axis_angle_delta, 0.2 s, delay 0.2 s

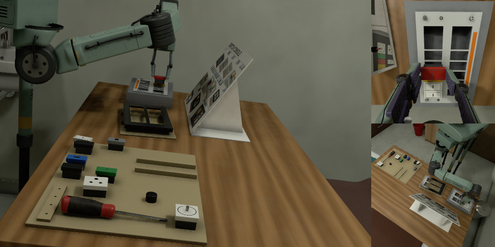R 429 537 108, 1 0 -100, -96 -29 -1, 44. Base. Camera 939 -1144 454, -21 93 -29, 95 26 14

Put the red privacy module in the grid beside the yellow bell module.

position: 0.0 0.0 -1.1; gripper: 3.3
base: 0.0 0.0 0.0
